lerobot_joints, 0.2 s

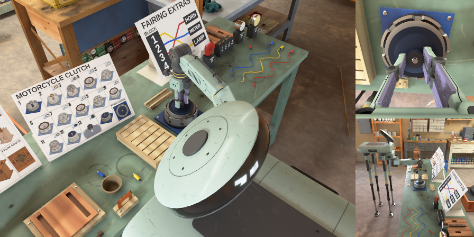R joints 88 113 -89 73 112 -97 163, 609 -443 922, 0 0 -100, 7 -100 0, 31. Torso joints 548. Base. Camera -54 291 1837, 47 -51 -72, -74 -67 -1
{"j1.pos": 88.4, "j2.pos": 113.1, "j3.pos": -88.9, "j4.pos": 73.3, "j5.pos": 112.0, "j6.pos": -97.4, "j7.pos": 162.7, "grip.pos": 26, "t1.pos": 547.9, "forward.pos": 0.0, "left.pos": 0.0, "turn_left.pos": 0.0}

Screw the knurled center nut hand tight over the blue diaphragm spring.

{"j1.pos": 88.3, "j2.pos": 113.1, "j3.pos": -88.9, "j4.pos": 73.2, "j5.pos": 112.0, "j6.pos": -97.5, "j7.pos": 162.7, "grip.pos": 18, "t1.pos": 547.9, "forward.pos": -0.1, "left.pos": -0.1, "turn_left.pos": 0.0}
